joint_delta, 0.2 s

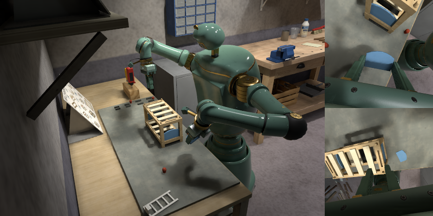R joints 131 41 -91 111 -96 106 39, 452 -125 248, 0 19 -98, -1 -98 -19, 27. L joints 95 80 -74 126 -93 90 -56, 409 258 134, 0 -49 -87, -96 -25 14, 59. Torso joints 210. Base. Camera 852 991 763, -33 -81 -48, -91 41 -7

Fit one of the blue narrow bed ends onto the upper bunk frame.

R480424545468517459575500 L481474540475639407452490 B500500500
